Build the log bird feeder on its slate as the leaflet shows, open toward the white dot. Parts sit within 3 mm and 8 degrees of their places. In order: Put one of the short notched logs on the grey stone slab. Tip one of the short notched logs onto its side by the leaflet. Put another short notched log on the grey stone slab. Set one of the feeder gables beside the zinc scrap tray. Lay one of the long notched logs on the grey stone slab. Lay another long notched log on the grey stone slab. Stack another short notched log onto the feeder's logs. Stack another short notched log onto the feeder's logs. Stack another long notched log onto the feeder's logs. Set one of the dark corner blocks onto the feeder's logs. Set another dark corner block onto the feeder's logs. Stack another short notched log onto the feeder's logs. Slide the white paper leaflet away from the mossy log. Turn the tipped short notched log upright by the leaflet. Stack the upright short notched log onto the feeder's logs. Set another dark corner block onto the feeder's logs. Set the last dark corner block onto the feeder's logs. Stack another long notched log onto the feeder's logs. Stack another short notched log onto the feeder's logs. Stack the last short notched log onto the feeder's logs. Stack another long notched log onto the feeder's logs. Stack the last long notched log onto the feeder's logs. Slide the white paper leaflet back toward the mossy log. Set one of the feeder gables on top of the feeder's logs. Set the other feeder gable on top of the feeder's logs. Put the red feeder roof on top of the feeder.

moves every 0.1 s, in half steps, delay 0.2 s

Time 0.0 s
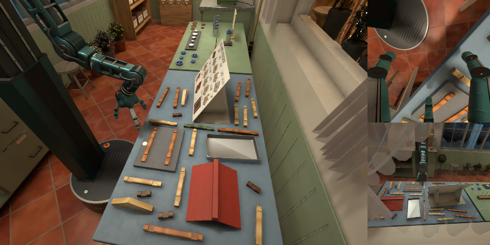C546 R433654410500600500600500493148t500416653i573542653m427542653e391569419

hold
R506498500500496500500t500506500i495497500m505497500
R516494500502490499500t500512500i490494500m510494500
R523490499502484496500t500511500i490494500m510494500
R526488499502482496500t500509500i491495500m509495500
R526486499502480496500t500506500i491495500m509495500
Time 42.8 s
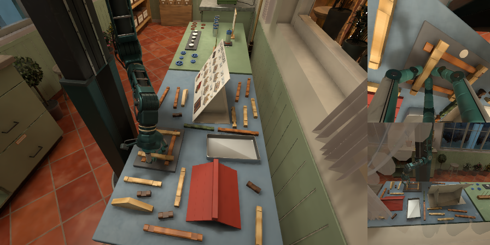C546 R465657357505599515520484597020t500477653i512507652m486508652e444576423

R497502500i499496499m499497500
Ri499496499m500497500
R500500497500498500500i499496499m500497500
R505502496i499496499m500497499
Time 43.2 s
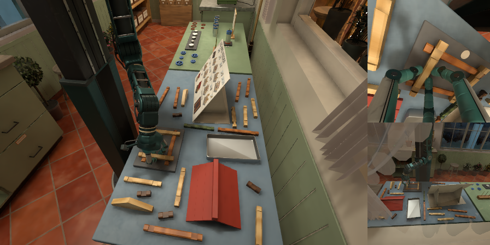C546 R465658357505599515520484597019t500477653i512507652m486508652e444576423

R502502496500500500500i499496499m500497499
R497502497500504500500i499496498m499497499
R499502498500502500500i499496499m499497500
R500502500500498500500i499496499m500497500
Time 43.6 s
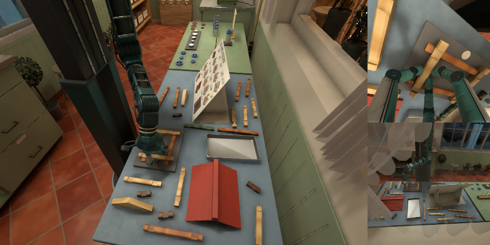C546 R465658356505599515520484597019t500477653i512507652m486508652e444576423

R501504502t500506498i499496499m500497500
R501506504i499496499m500497500
Ri498496499m500497499
Ri498496499m500497499
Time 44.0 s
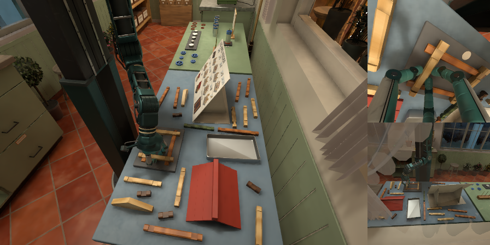C546 R465658356505599515520484597019t500477652i512507652m486508652e444576423

Ri498496498m499497499
Ri498496498m499497499
Rt500505499i499497499m500498500
Rt500502499i500499500m500499500
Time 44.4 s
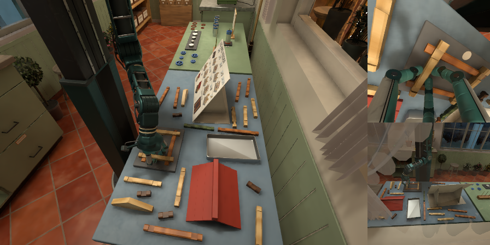C546 R465659357505599515520484597019t500477652i512507652m486508652e444576423

Rt500499500i501500500m499500500
Rt500499500i501501500m499501500
Rt500498500i502501500m498501500
Rt500498500i503502500m497502500
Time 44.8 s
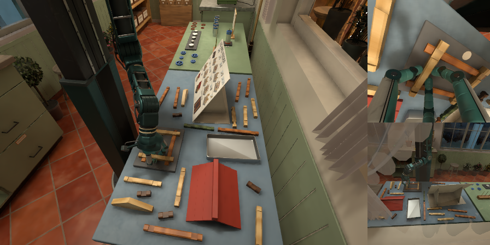C546 R465659357505599515520484597021t500475653i513507652m485508652e444576423

Rt500497500
hold
R500498500t500496500i502501500m498501500
R500482500t500490500i510506500m492504500
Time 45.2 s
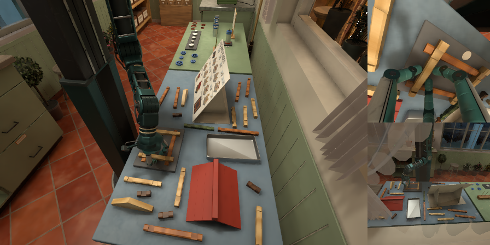C546 R465659357505599515520484597027t500474652i516509652m482510652e444576423

R501466502501498502500t500492500m492505501
R509454516506490508500t500498500
R518450540511482517500t500503500
R532458572518468527500t500504500
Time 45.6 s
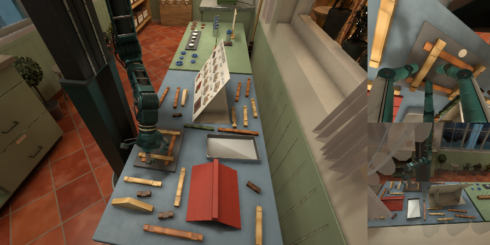C546 R466653358502598517517483597045t500466652i525514652m475514652e443576424

R543470597523456533500
R548482612523446533500
R547490615520440530500
R543496616515436521500
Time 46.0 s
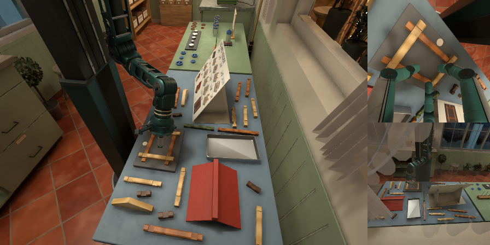C546 R473645377475593526494472596044t500470652i526515652m474515652e436575420

R539498614509436513500
R532500612504438505500
R529500612500438494500
R528500613501438483500
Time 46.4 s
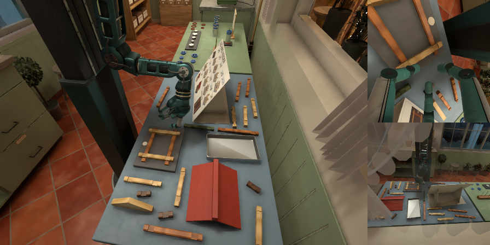C546 R480644400454588513456464582044t500470652i526515652m474515652e434576411

R526498617505438475500
R526498620508440467500
R526496623513442463500
R524496624516450463500
